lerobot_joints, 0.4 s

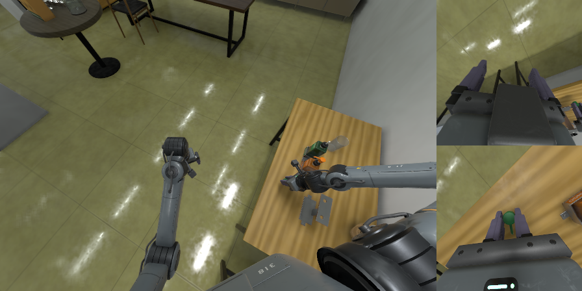R joints -16 94 -50 124 -10 -28 -92, 224 -416 790, 26 5 -97, 17 -99 0, 25. L joints 17 -7 -28 97 5 -115 24, 462 31 908, 0 0 -100, 0 -100 0, 94. Torso joints 461. Camera 216 -23 1572, 39 -16 -91, -38 -92 0
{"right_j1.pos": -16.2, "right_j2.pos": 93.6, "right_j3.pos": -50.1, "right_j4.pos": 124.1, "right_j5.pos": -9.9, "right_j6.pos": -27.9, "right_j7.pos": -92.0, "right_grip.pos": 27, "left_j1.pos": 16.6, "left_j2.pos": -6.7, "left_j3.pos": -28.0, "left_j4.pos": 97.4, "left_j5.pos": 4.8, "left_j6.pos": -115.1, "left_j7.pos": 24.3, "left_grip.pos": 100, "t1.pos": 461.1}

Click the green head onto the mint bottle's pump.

{"right_j1.pos": -14.1, "right_j2.pos": 100.3, "right_j3.pos": -50.0, "right_j4.pos": 126.5, "right_j5.pos": -12.0, "right_j6.pos": -28.6, "right_j7.pos": -69.9, "right_grip.pos": 21, "left_j1.pos": 16.6, "left_j2.pos": -6.7, "left_j3.pos": -28.0, "left_j4.pos": 97.4, "left_j5.pos": 4.8, "left_j6.pos": -115.2, "left_j7.pos": 24.3, "left_grip.pos": 100, "t1.pos": 461.1}
